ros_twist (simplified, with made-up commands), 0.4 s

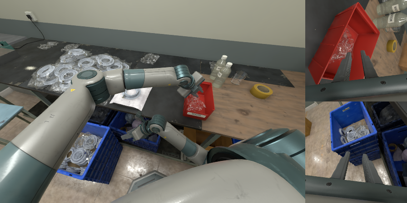R 433 22 867, 33 64 -69, 53 -73 -43, 36. L 449 -452 1041, 8 -68 -72, 7 -72 69, 27. Camera 126 -31 1504, 60 -23 -77, -37 -93 0

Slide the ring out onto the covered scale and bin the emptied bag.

right_twist: {linear: {x: 0.000, y: 0.000, z: 0.000}, angular: {x: 0.00, y: 0.00, z: 0.00}}
right_gripper: {position: 0.036}
left_twist: {linear: {x: 0.021, y: 0.091, z: 0.156}, angular: {x: -0.14, y: -0.18, z: -0.08}}
left_gripper: {position: 0.040}
